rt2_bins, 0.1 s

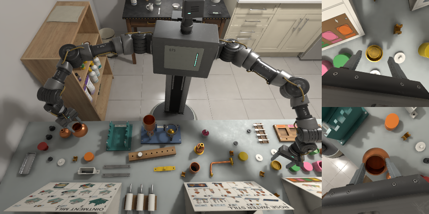R 505 -607 139, 11 23 -97, 91 -42 0, 57. L 555 647 61, 23 -11 -97, -42 -91 0, 76. Base. Camera 911 -42 1090, -54 -6 -84, -12 99 1

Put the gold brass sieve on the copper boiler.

0 126 142 141 128 128 128 146 128 128 128 128 128 128 80 128 128 128
